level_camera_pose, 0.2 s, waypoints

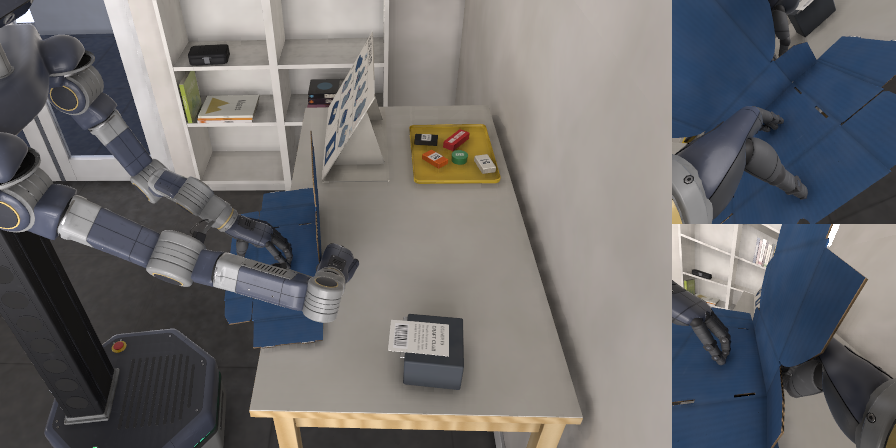R -61 909 906, -16 85 49, 40 -40 82, 0, tips 13 41 123, 21 48 125, 4 49 125, -12 51 122, -28 53 109. L -216 956 980, 12 99 0, -99 12 10, 96, tips 15 13 123, 21 -106 124, 5 -104 126, -13 -107 122, -28 -104 102. Base. Camera 1768, -3 65 76, 100 5 0
R485727477484585549540460582000t500500500i500500500m500500500r500500500l500500500 L446739495512599500401512510096t500500500i500500500m500500500r500500500l500500500 B500500500

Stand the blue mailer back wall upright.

R476729476483586549539460583000t506532482i498483491m501492495r500498500 L445743495505600500401505511096t500499500m501500502 B500501500
